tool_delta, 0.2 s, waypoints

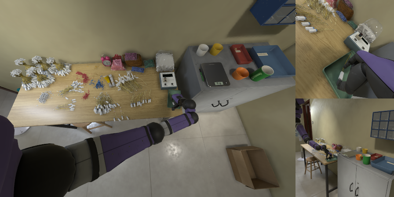R 218 791 271, 3 100 -8, -24 9 97, 22, tips 15 19 122, 15 75 123, 6 36 87, -9 32 78, -18 32 71. Base. Camera 813, 0 93 36, 100 0 0

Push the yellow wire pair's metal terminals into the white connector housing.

R500500504500500500499t500500500i500500500m500499499r500500499l500500501
